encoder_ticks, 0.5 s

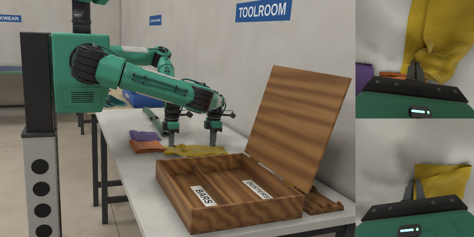R joints 74 9 -93 67 77 -79 -118, 654 12 865, 0 0 -100, -4 -100 0, 8. L joints 90 17 -120 110 78 -62 -86, 447 20 865, 0 -1 -100, -4 -100 1, 3. Torso joints 704. Base. Camera 34 -1453 1378, 28 93 -24, 96 -28 4
2888,2149,989,2814,2922,1152,708,8,3068,2237,686,3298,2937,1345,1068,3,704,0,0,2048

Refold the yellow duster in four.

2892,2149,992,2817,2924,1146,710,15,3066,2235,685,3296,2936,1347,1068,0,703,0,0,2048
